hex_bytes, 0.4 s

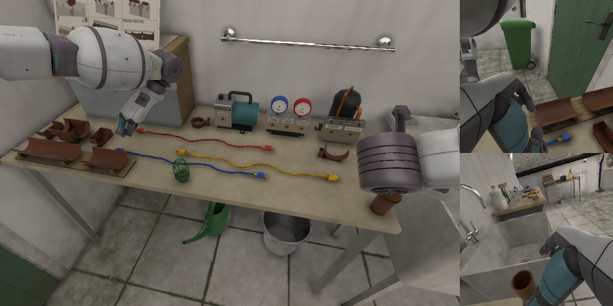R 436 387 328, 36 70 62, 87 -1 -49, 84, tips 21 -13 152, 22 128 153, 8 55 97. L -348 448 601, -49 86 17, 23 -7 97, 20, tips 24 -30 133, 25 -86 135, 8 -54 93. Base. Head 16 43. Camera 592, 0 69 73, 100 0 0

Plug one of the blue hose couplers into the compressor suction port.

8027CF7DB8157968505517FE83B80B7F57A58177FB8007F1800800800800800800D58800800800800800800800800800800800800800800
